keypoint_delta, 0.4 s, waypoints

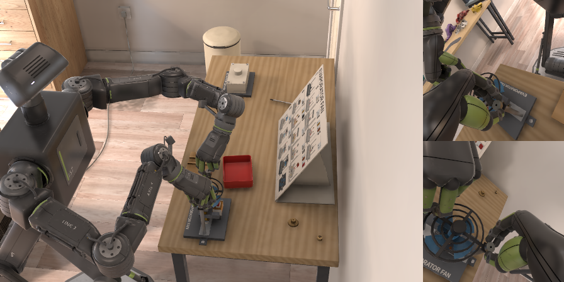R -112 1181 1090, 0 100 1, 99 0 -11, 13, tips 13 31 124, 24 60 125, 6 60 125, -10 43 56, -22 42 51. L -88 1182 1229, -1 100 -1, 65 1 76, 13, tips 18 -32 124, 25 -60 126, 6 -59 125, -10 -43 56, -22 -42 51. Base. Camera 2193, -4 65 76, 100 7 0

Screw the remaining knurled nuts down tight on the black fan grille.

R501500500500499469497500529t501497500i500506500m500506500r500499502l500499502 L497500499477500522528500482t498505500i499494499m500493500r500502504l501502506 B500500500
